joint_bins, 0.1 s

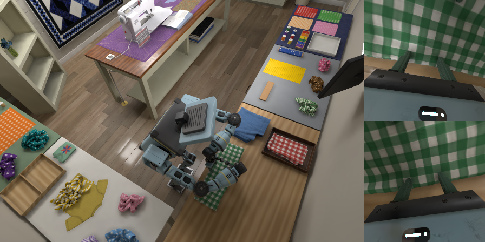R joints 108 8 -86 70 -89 95 -119, 522 -12 23, -24 0 -97, -1 100 1, 67. L joints 121 10 -105 119 70 -81 111, 384 -10 24, 24 -1 -97, -1 -100 0, 68. Torso joints 373. Base. Camera 568 -606 1576, -33 46 -82, 87 49 -8

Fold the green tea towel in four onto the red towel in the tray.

127 128 127 127 127 127 127 155 127 128 127 127 126 129 128 158 128 128 128 128
